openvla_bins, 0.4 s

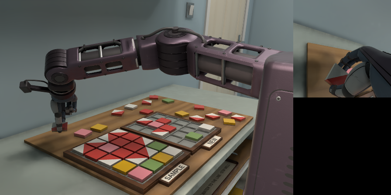R -236 74 750, -4 96 28, -24 -28 93, 36, tips 13 14 105, 20 62 105, 6 62 105, -9 34 52, -17 33 47. Base. Camera 360, 4 -96 -27

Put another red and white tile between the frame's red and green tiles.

128 125 126 128 128 128 66 128 128 128 128 128 128 128 128 128 128 128 127 127 128 127 128 128 128
